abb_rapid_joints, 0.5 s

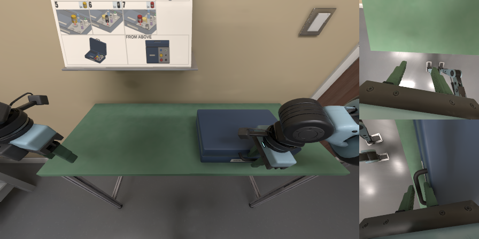R joints 129 61 -99 132 86 -84 -20, 415 -250 77, 10 1 -99, 99 1 10, 24. L joints 142 78 -97 132 99 -93 45, 387 333 151, 8 -3 -100, -17 -98 1, 60. Torso joints 343. Base. Head 0 44. Camera 218 0 457, 72 0 -69, 0 -100 0
T_ROB_R: MoveAbsJ [129.2,61.1,-98.6,131.5,86.0,-83.8,-19.8], vmax, fine, tool0;
T_ROB_R: g_MoveTo 23.6;
T_ROB_L: MoveAbsJ [142.3,77.7,-97.3,132.0,99.1,-92.7,44.6], vmax, fine, tool0;
T_ROB_L: g_MoveTo 60.0;
Set_torso [342.6];
Set_base [0.0,0.0,0.0];
Set_head [0.1,44.0];

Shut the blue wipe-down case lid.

T_ROB_R: MoveAbsJ [140.8,67.2,-93.6,130.6,99.4,-92.9,-26.8], vmax, fine, tool0;
T_ROB_R: g_MoveTo 59.7;
T_ROB_L: MoveAbsJ [142.6,77.7,-97.0,132.1,99.3,-93.0,44.6], vmax, fine, tool0;
Set_torso [340.7];
Set_base [-0.1,0.0,0.0];
